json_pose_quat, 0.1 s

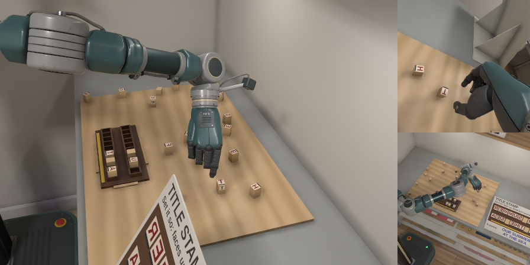R 604 -417 89, 1 0 -100, -25 -97 0, 21, tips 15 22 124, 15 72 126, 6 44 74, -10 40 66, -22 39 59. Base. Camera 390 -1030 643, 23 78 -58, 96 -27 1
{"arm": {"position": [0.604, -0.417, 0.089], "rotation": [0.000, -0.992, 0.125, -0.003], "gripper": 0.021, "thumb": [0.015, 0.022, 0.124], "index": [0.015, 0.072, 0.126], "middle": [0.006, 0.044, 0.074], "ring": [-0.010, 0.040, 0.066], "little": [-0.022, 0.039, 0.059]}, "base": [0.000, 0.000, 0.000]}

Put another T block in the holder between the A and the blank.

{"arm": {"position": [0.626, -0.427, 0.070], "rotation": [0.000, -0.998, 0.056, -0.001], "little": [-0.021, 0.039, 0.059]}}
